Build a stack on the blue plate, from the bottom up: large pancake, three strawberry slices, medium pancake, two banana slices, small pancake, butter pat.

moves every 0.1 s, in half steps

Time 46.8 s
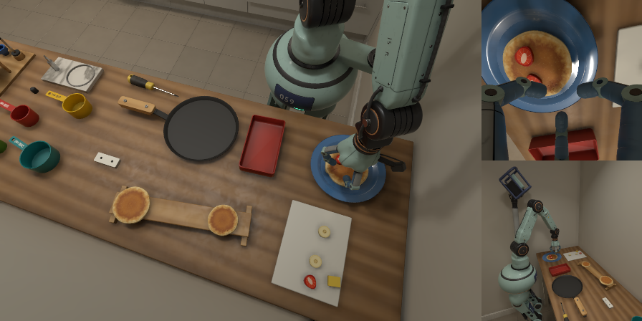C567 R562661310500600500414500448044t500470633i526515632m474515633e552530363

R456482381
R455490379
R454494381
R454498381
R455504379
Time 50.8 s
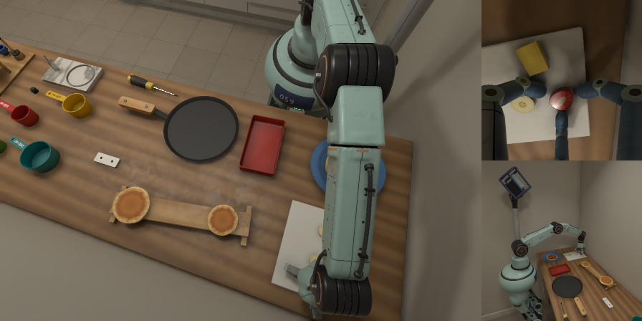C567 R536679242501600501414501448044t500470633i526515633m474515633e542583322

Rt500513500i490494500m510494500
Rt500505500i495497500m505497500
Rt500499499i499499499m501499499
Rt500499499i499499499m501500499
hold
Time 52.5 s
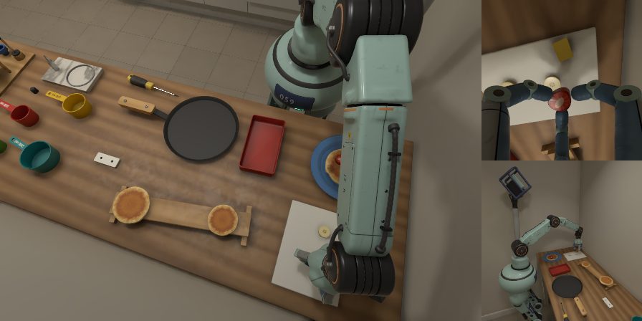C567 R541664252501600500412501453028t500478632i520511632m481511632e544564330

R551470604500516500500
R554482612500518500500
R555492614503518500500
R555498614503516500500
R555502614503516500500
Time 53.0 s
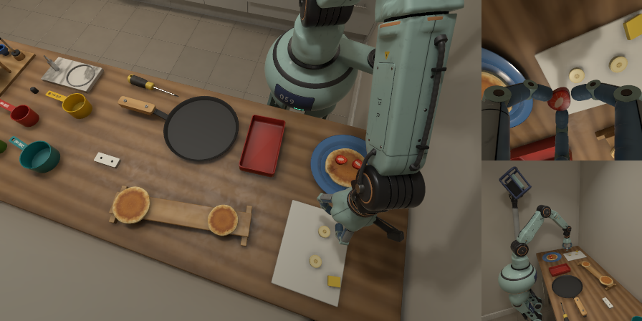C567 R555660282500600499405500467028t500478632i520511632m481511632e550541348

R554504612503516500500
R547506600501514499500
R541506585501512499500
R532508567503508500500
R525510554501506501500
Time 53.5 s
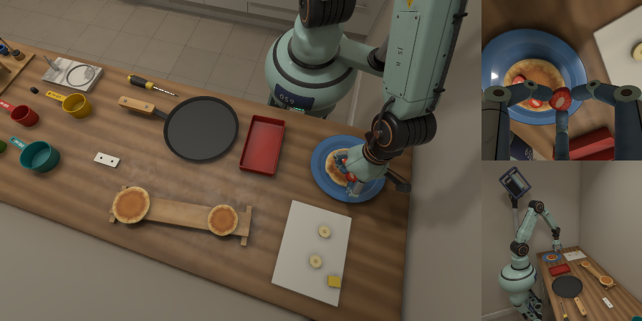C567 R567661308500600499402500479028t500478632i520511632m481511632e555532361

R519510537500504500500
R512506524501502499500
R506504511
hold
hold
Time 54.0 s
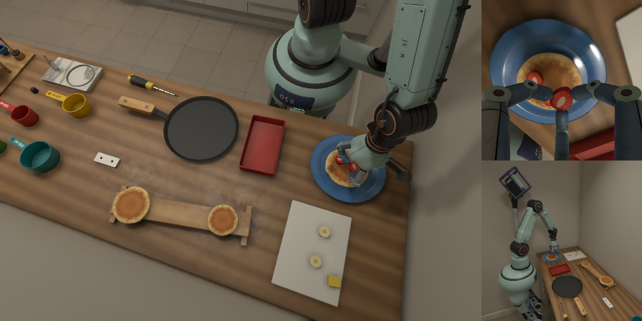C567 R570663314500600500402500481028t500478632i520511632m481511632e556531363

hold
R500512500
R500524500
R500536500
R499546501
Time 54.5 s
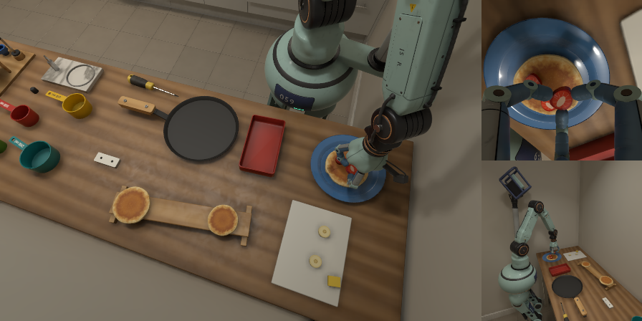C567 R570668314500600500402500481028t500478632i520511632m481511632e557533359

R500544500
R500534500
R500522500
R500512500
R500506500
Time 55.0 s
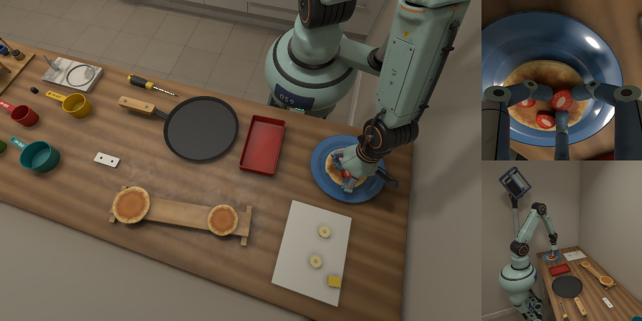C567 R570676314500600500402500481028t500478632i520511632m481511632e558537353

hold
hold
hold
Rm500499500
Rt500497500i502501500m497501500
R500498500t500494500i505503500m495503500
